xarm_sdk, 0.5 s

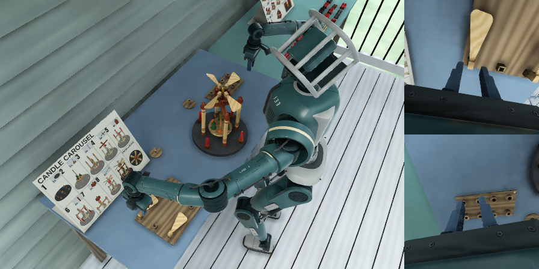R 297 -382 183, 0 0 -100, 15 99 0, 28. L 531 488 71, 2 4 -100, -97 25 -1, 32. Base. Camera 120 934 1249, 20 -59 -78, -95 -32 0
right.set_servo_cartesian([297.2, -381.9, 182.6, -179.8, -0.1, 171.6])
right.set_gripper_position(215)
left.set_servo_cartesian([530.7, 487.7, 71.3, -179.4, 2.7, -104.7])
left.set_gripper_position(245)
base.move(0.0, 0.0, 0.0)

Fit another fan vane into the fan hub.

right.set_servo_cartesian([297.4, -381.9, 182.4, -179.8, -0.1, 171.6])
left.set_servo_cartesian([532.3, 489.1, 42.0, -179.2, 2.9, -104.7])
left.set_gripper_position(0)
base.move(0.0, 0.1, 0.0)
